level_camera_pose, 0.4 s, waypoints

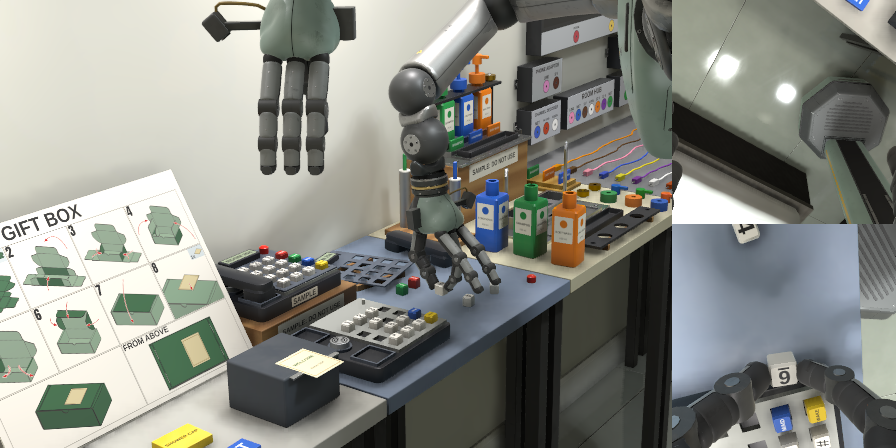R 149 667 1712, 10 99 -10, 71 -14 -69, 14, tips 0 -17 145, 23 93 136, 0 15 147, -23 94 136. L -39 272 1100, 0 100 0, 16 0 99, 126, tips 0 76 145, 23 -74 147, 0 -74 147, -23 -74 147. Base. Camera 743, -1 31 95, 100 3 0
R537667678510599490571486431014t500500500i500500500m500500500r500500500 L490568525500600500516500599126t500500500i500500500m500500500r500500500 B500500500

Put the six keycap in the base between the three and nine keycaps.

R526666671501599486509486401000t500503499m500494498
